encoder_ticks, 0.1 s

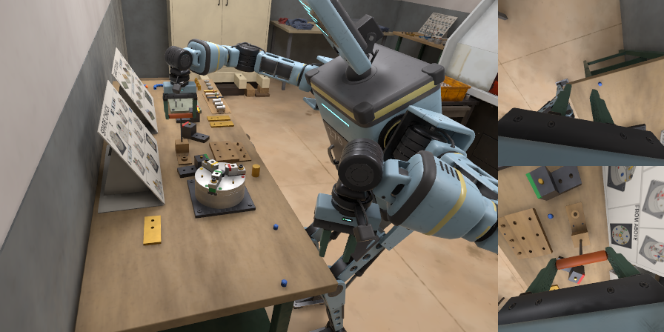R joints 129 44 -94 75 95 -96 -59, 602 -333 160, 0 -3 -100, 100 1 0, 89. L joints 133 85 -87 120 -80 104 -83, 383 428 182, -1 0 -100, 87 -49 0, 36. Torso joints 383. Base. Camera 714 813 661, -28 -80 -53, -96 28 8
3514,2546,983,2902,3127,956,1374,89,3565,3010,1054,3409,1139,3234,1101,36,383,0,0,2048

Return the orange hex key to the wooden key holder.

3506,2548,983,2904,3124,964,1374,79,3565,3010,1054,3409,1139,3234,1101,36,383,0,0,2048
